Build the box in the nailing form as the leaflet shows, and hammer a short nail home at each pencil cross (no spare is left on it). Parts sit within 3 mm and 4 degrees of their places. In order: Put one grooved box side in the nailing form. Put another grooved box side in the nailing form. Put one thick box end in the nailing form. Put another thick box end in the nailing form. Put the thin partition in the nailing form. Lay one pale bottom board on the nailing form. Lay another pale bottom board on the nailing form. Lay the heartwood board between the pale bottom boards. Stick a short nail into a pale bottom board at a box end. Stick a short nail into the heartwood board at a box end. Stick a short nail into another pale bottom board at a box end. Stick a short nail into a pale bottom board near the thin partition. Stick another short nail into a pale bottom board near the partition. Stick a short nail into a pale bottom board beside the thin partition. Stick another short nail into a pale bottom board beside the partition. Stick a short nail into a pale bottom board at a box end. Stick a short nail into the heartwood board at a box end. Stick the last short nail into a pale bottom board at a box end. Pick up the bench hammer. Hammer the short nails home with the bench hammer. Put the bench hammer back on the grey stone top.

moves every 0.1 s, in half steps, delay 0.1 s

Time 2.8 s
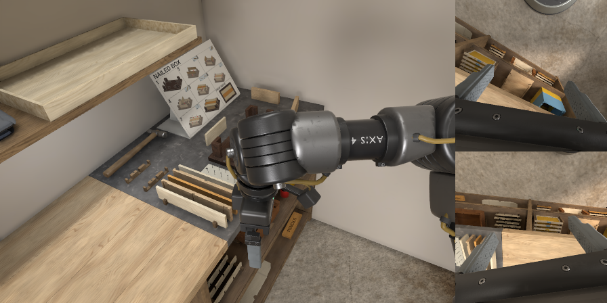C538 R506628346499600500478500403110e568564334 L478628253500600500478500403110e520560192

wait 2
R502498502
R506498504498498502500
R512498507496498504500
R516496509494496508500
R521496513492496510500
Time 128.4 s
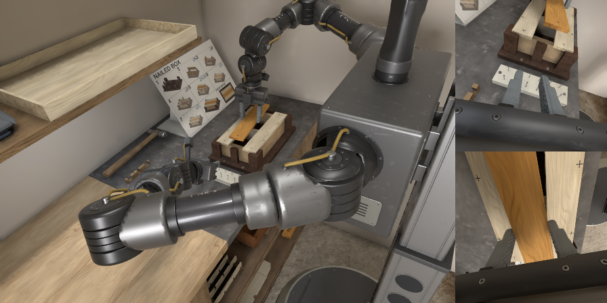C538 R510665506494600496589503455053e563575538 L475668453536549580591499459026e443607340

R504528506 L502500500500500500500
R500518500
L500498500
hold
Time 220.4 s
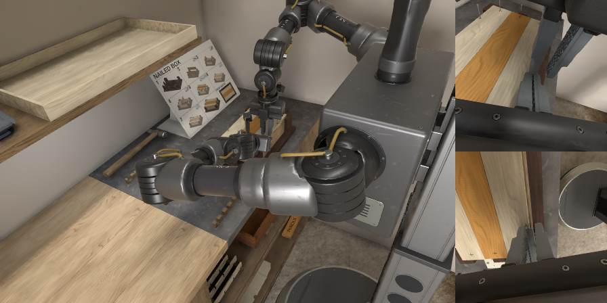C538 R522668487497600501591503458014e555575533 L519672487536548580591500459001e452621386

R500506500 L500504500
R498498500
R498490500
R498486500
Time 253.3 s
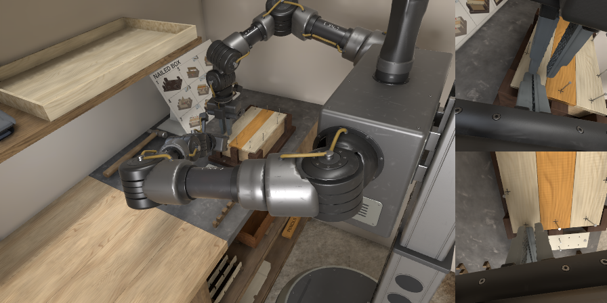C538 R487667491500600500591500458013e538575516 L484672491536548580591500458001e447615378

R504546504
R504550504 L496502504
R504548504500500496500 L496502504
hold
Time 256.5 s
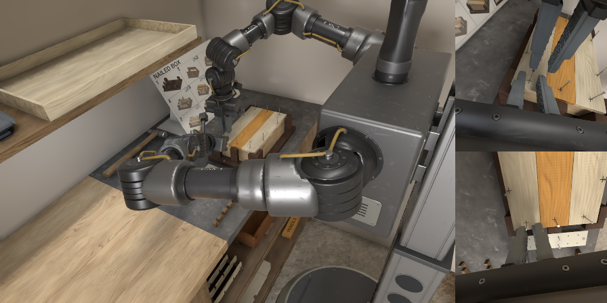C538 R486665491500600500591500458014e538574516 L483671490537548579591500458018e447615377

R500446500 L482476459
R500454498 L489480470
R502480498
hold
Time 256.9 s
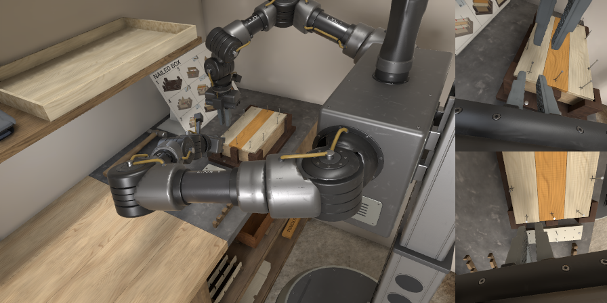C538 R487657490500600500591500458014e539568515 L481667483537548580591500458018e445611370

hold
hold
L500500498
hold
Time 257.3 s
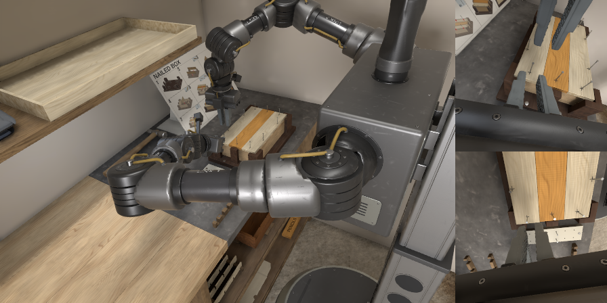C538 R486657491500600500591500458014e540568515 L481667484537548579591500458018e445611370

R500500498 L500500496
hold
hold
L500500500
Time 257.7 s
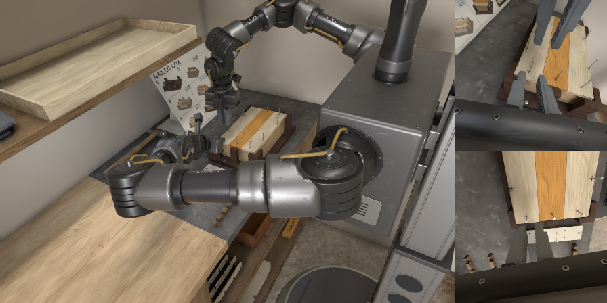C538 R486657490500600500591500458014e539568515 L481667483537548580591500458018e445611369

hold
L500500500
L500500496496496498528
L499498486488488495500
L501494474475478489500
L504492460463468484500
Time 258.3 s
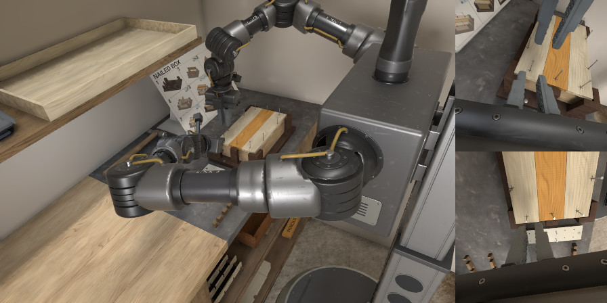C538 R486657490500600500591500458014e539568515 L480667482535550579592497461018e444610369

L504490452457462480500
L506490446453458480500
Re500502500 L505488442453458482500e503424514
L509486440453458484500
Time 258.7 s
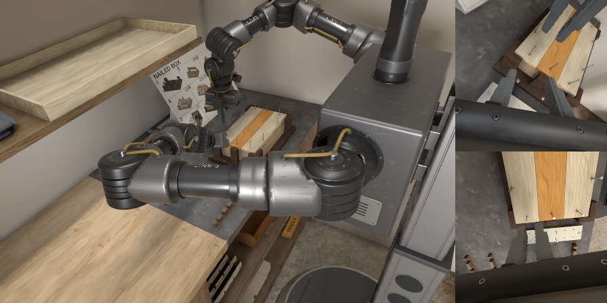C538 R486657490500600500591500458014e539568515 L481666475526564572597481482046e443601368

L511486435453456486500
L515484431451456486500
L515482429453454488500
L517480425454454490500
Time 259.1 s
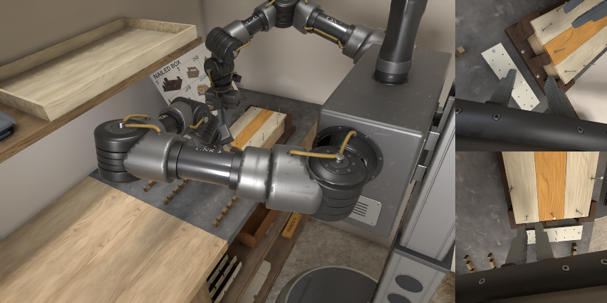C538 R486657490500600500591500458014e539568515 L483663461514583554593470522046e445586372

L521478421454452492500
L522476419456450494500e532422535
L526474415458448496500e533426531
L528474413462446498500e531434525
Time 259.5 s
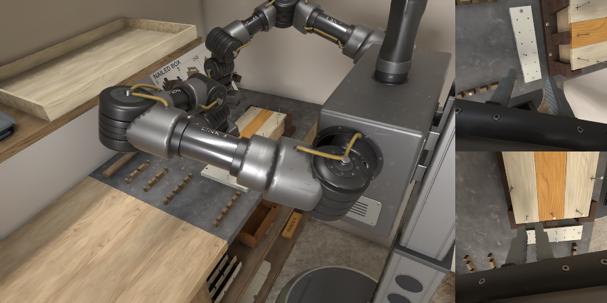C538 R486657490500600500591500458014e539568515 L487659446506595531578476558046e450572378

L530474413464446498500e529442517
L530472413468442497500
L529476421472446499500
L525480437480456499500
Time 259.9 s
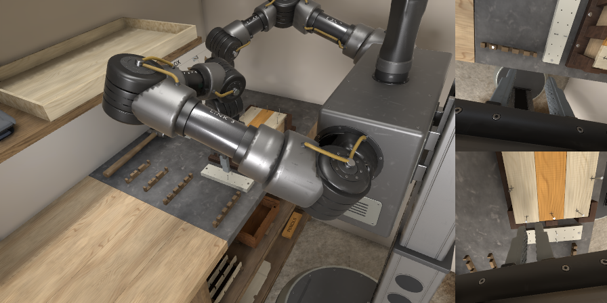C538 R486657490500600500591500458014e539568515 L492654430501600510550491586046e455561380

L516486459486472499500
L509494480492486498500
hold
R500500500
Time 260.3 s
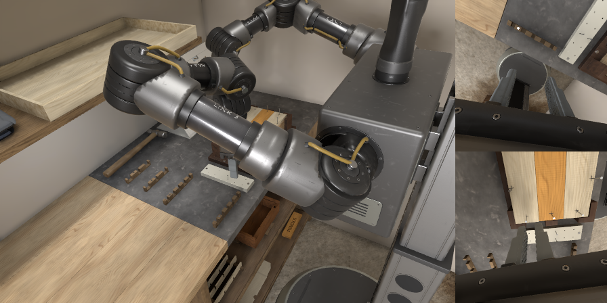C538 R487657490500600500591500458014e539568515 L495651421500600500530500595046e457556380

hold
hold
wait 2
L502500502
hold
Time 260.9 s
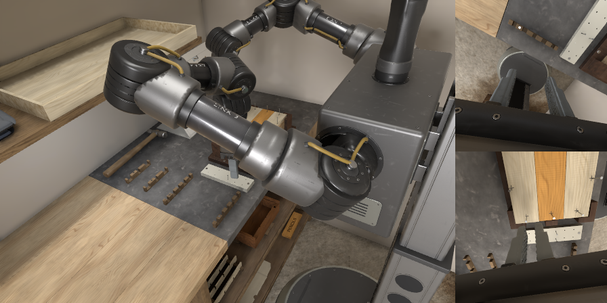C538 R487657490500600500591500458014e539568515 L496651421500600499530501595046e457556380

hold
hold
L500498500
R500498500
Re502498498 Le502498494
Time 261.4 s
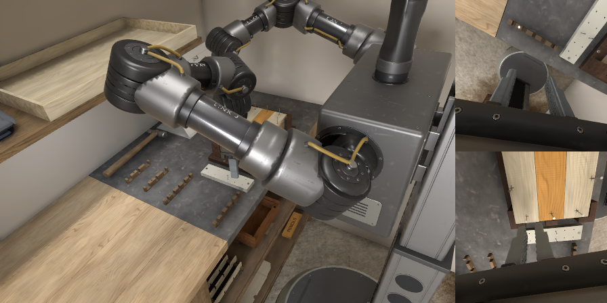C538 R486657490500600500591500458014e539568515 L496651421500600499530501595046e457556381

Re504502498 Le504502492
Re504506496 Le505504488
Re506508496 Le507506484
Re506510496 L500498500e509508482
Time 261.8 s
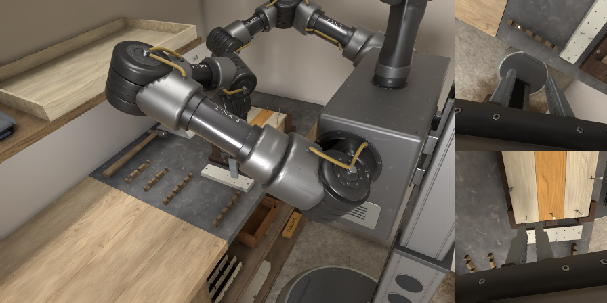C538 R487657490500600500591500458014e540569514 L496651421500600499530501595046e458557380

Re508514494 Le509510480
Re508514494 Le511512479
Re508516492 Le513514477
Re510516492 Le513514477
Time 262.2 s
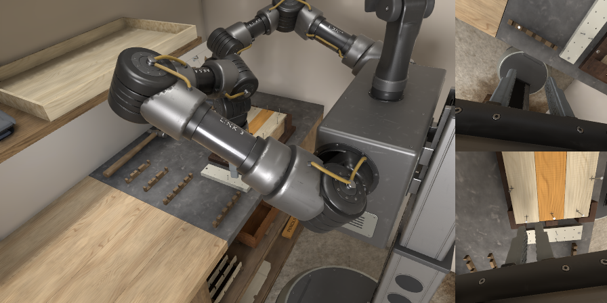C538 R487657490500600500591500457014e541571513 L496651421500600499530501595046e460559376

Re510518490 Le513516477
Re510518490 Le513518477
Re507520488 Le513520477
Re509520488 Le515520477
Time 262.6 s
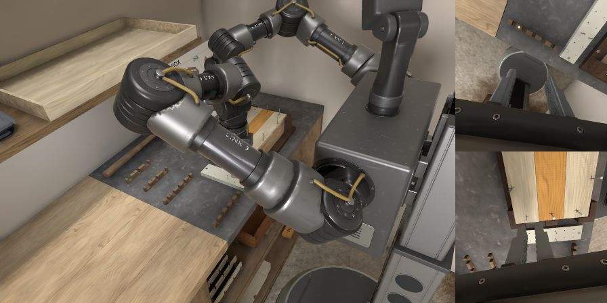C538 R487657490500600500591500458014e543575511 L496650421500600500530500595046e463562372

Re507520488 Le515520479
Re507516488 L502500500500500500500e515518481
Re505514488 Le513516485
Re506514490 L500502500e511516487
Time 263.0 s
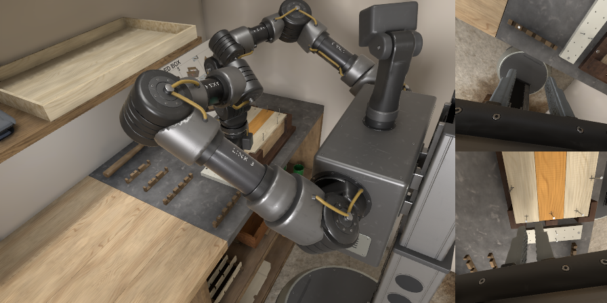C538 R486657490500600500591500458014e545578509 L496650421500600500530500595046e466566368

Re504512492 Le508514490
R500502500e504510492 Le506512492
Re502506494
hold
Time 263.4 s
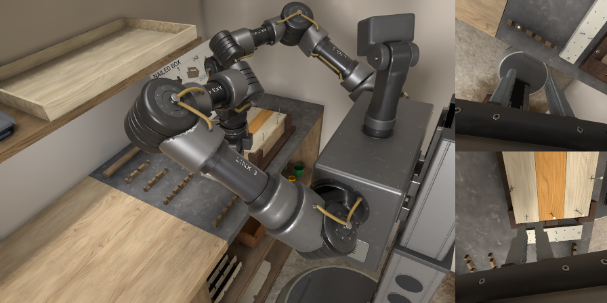C538 R486657490500600500591500458014e546580507 L496651421500600500530500595046e467568366

hold
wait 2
B500500499
B501500492
B502500480
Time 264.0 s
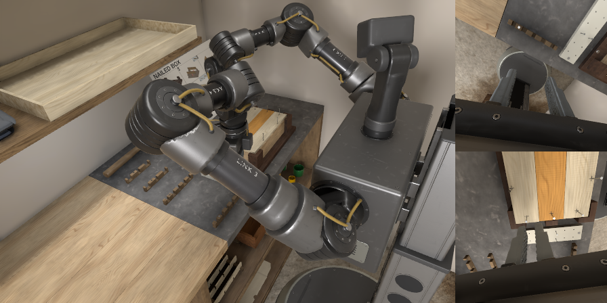C538 R487657490500600500591500458014e546581507 L496651421500600500530500595046e468569366

L502500502 B504500465
R502502504 B505500453
B506500443
R502500502 L500500502 B506500434
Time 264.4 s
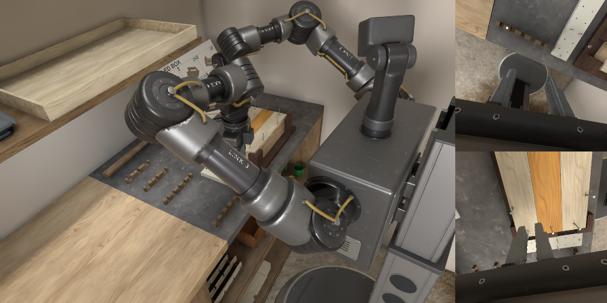C538 R494657499500600500587500450014e555581511 L497651430500600500538500592046e465569377

B507499427
L502500502 B508499421
R504500502 B509499420
B509499419
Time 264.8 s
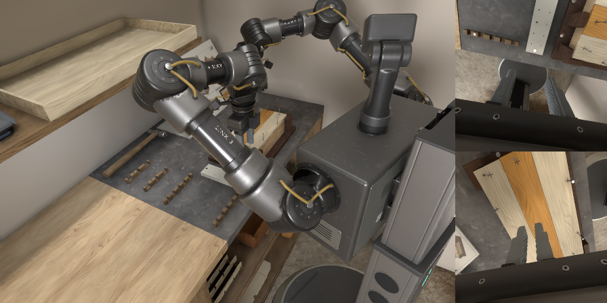C538 R515657518500600500575500433014e577581517 L504651449500600500556500583046e461569404

B508499422
B508499425
B507499431
R498500500 B506500440
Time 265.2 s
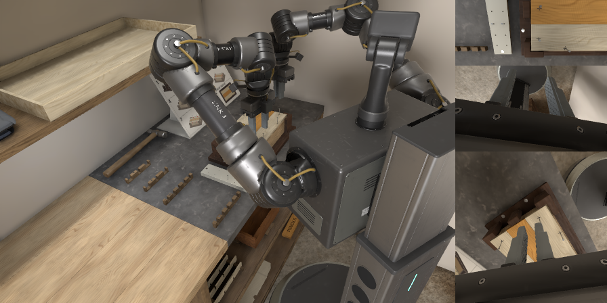C538 R542657534500600500558500418014e602581519 L516651469500600500573501568046e464569435

B505500451
L498500496 B504500462
B503500473
R498500498 L498500498 B501500487
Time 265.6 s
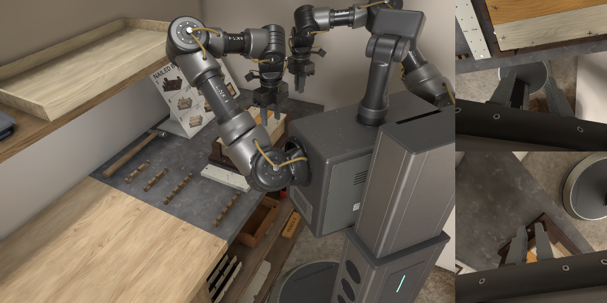C538 R561657540500600500545500411014e618581517 L526651481500600500582501557046e470569454

R496500498 L498500498
hold
hold
hold
